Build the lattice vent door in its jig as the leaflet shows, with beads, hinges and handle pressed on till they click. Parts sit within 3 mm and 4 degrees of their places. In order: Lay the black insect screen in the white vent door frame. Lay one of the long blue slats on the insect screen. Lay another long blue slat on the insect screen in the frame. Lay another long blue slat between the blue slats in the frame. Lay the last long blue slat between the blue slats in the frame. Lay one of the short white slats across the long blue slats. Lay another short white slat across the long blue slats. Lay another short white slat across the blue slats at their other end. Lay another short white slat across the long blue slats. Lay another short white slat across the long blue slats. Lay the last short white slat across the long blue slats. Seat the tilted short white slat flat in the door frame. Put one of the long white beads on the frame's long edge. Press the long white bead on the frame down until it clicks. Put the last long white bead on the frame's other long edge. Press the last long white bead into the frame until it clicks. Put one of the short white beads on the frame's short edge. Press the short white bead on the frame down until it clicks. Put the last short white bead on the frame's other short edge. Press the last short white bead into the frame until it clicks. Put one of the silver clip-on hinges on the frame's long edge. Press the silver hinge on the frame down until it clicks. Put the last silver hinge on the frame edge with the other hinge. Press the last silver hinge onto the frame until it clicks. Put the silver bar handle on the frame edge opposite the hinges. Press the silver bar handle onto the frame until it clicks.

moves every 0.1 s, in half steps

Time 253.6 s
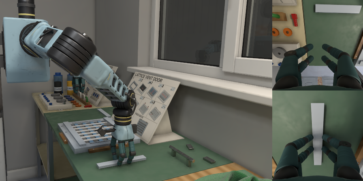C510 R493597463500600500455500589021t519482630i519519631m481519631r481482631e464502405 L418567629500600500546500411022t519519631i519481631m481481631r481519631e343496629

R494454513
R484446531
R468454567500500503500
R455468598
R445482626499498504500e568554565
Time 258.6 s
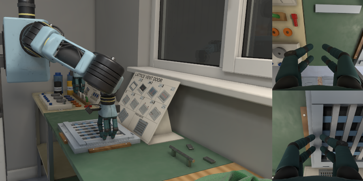C510 R476589502500600500454500589009t519487631i519512631m481514630r481487631e480518427 L418567629500600500546500411022t519519631i519481631m481481631r481519631e343496629

Rt500504500i500495500m500496500r500504500
Rt500504500i500495500r500504500
Rt500504500i500495500m500496500r500504500
Rt500504500i500495500r500504500
Rt500504500m500496500r500504500
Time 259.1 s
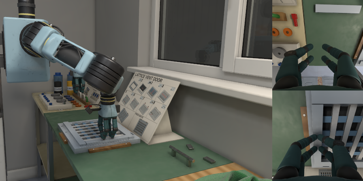C510 R476589502500600500454500589000t519492631i519506631m481509630r481493631e480518427 L418567629500600500546500411022t519519631i519481631m481481631r481519631e343496629

Rm500496501r500504501
R500506497t500503500
R500512497t500501500m500499500r500501500
R498514499t500505498i500492497m500495497r500506497
R498518499t500506497i500490496m500492496r500508496
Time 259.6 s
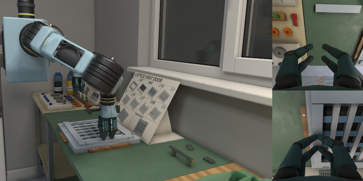C510 R476590502500600500454500589000t519494631i519506632m481507631r481494631e480518427 L418567629500600500546500411022t519519631i519481631m481481631r481519631e343496629

R500522497t500511495i500483492m500486493r500515492
R500524497t500514493i500479488m500481490r500520489
Ri500479489
R501522496
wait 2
R501508496
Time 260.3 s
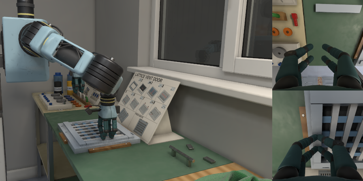C510 R475590502500600500454500589000t519495631i519505631m481506630r481495630e480518428 L418567629500600500546500411022t519519631i519481631m481481631r481519631e344496629

R501496496 L504498498t500505500i500495500m500495500r500505500
R501486496 L510500498500492500500
R502478494 L514504496500482500500
R506476487 L528514495500464500500
R513478475 L544522495500446500500
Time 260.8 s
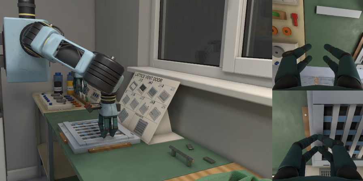C510 R476587501500600500454500589000t519495631i519505631m481506630r481495630e480517426 L421568629500600500555500416031t519524631i519477631m481477631r481523631e346497630

R532474452 L559530492501430498500
R551464426 L567534491501422498500
R566454404 L570534491501418498500
R573446394t500507497i500488494m500491495r500510495 L570534491501416498500
R576444389t500502499i500495498m500497499r500503499 L570534491501414498500
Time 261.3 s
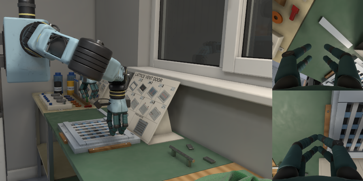C510 R486580487500600501454500589000t519495631i519505631m481506630r481495630e472505412 L434575628499600500590501456031t519524631i519476631m481476631r481524631e363500634

R574444392m500498499 L570536491501414498500e581512502
R565452406r500503498 L572536492501416498500
R554460423i500495497m500497498 L569534492501420498500
R538472445t500503498 L559530495501430498500
R522482464 L548524496501442498500
